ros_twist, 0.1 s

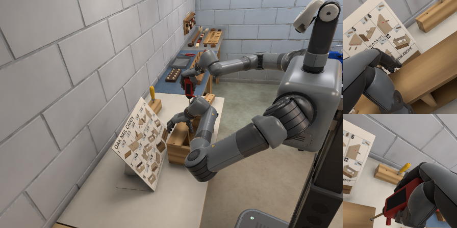R 592 -119 301, 9 -2 -100, 99 -13 9, 34, tips 4 19 122, 25 66 124, 6 72 124, -14 67 122. L 556 38 140, 3 -8 -100, -98 -19 -2, 96, tips 16 10 123, 29 -102 125, 6 -103 124, -18 -104 121. Base. Camera 53 839 892, 47 -68 -57, -85 -52 -8

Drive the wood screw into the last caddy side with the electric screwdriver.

right_twist: {linear: {x: 0.007, y: 0.001, z: -0.006}, angular: {x: 0.00, y: 0.00, z: 0.00}}
right_gripper: {position: 0.019}
right_thumb: {thumb_x: 0.000, thumb_y: 0.000, thumb_z: 0.000}
right_index: {index_x: 0.000, index_y: 0.000, index_z: 0.000}
right_middle: {middle_x: 0.000, middle_y: 0.000, middle_z: 0.000}
right_ring: {ring_x: 0.000, ring_y: 0.000, ring_z: 0.000}
left_twist: {linear: {x: 0.000, y: 0.000, z: 0.000}, angular: {x: 0.00, y: 0.00, z: 0.00}}
left_gripper: {position: 0.096}
left_thumb: {thumb_x: 0.000, thumb_y: 0.000, thumb_z: 0.000}
left_index: {index_x: 0.000, index_y: 0.000, index_z: 0.000}
left_middle: {middle_x: 0.000, middle_y: 0.000, middle_z: 0.000}
left_ring: {ring_x: 0.000, ring_y: 0.000, ring_z: 0.000}
cmd_vel: {linear: {x: 0.000, y: 0.000}, angular: {z: 0.00}}
